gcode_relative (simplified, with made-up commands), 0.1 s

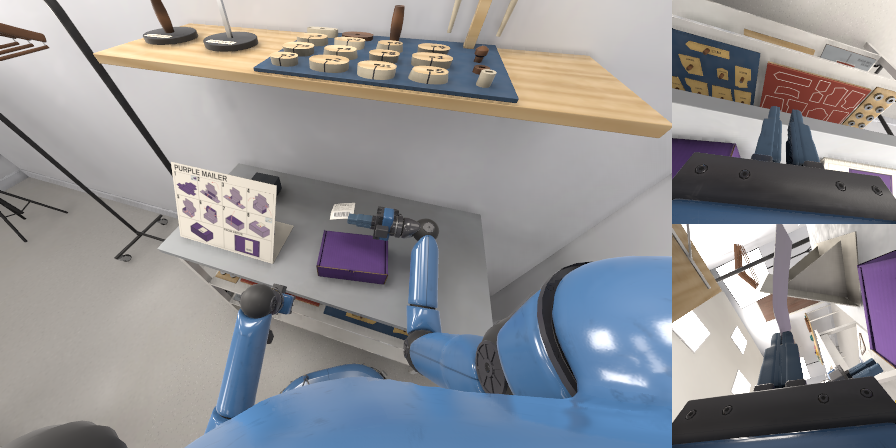R 536 -155 1054, 42 91 -2, -17 5 -98, 0. L 384 94 878, 30 -12 -95, 41 91 2, 12. Base. Head -12 52. Camera 105 -16 1596, 61 -12 -78, -20 -98 0

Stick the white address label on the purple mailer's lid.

T1 G91 G1 X-21.1 Y-11.2 Z-14.8 A0.0 B0.0 C0.0 S0.0
T2 G91 G1 X23.5 Y-10.5 Z8.1 A0.3 B0.8 C-5.0 S12.3
